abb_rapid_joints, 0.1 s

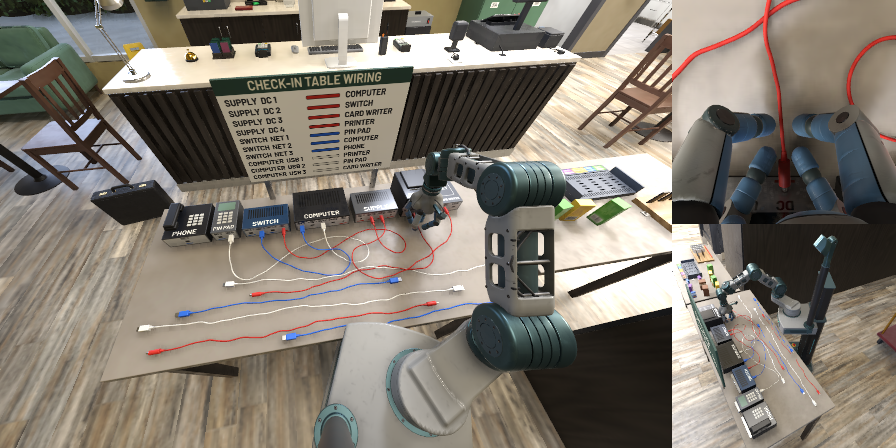R joints 44 -63 44 83 1 59 -52, 586 20 29, -10 -4 -99, 33 94 -7, 31, tips 0 -25 157, 25 0 157, 0 25 157, -25 0 157. Torso joints 578. Base. Head 16 54. Camera 11 183 721, 57 16 -81, 27 -96 0
MoveAbsJ [44.4,-63.4,43.9,83.4,1.0,58.8,-52.2], vmax, fine, tool0;
g_MoveTo 31.1;
Set_thumb [0.0,-25.1,157.5];
Set_index [24.8,0.0,157.4];
Set_middle [0.0,25.1,157.1];
Set_ring [-25.0,0.0,157.3];
Set_torso [578.5];
Set_base [0.0,0.0,0.0];
Set_head [16.0,53.9];

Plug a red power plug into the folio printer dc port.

MoveAbsJ [44.4,-63.4,43.9,83.4,1.1,58.7,-52.1], vmax, fine, tool0;
g_MoveTo 25.8;
Set_thumb [0.0,-24.7,157.5];
Set_middle [0.0,19.2,158.1];
Set_ring [-19.1,0.0,158.3];
Set_base [0.1,0.0,0.0];
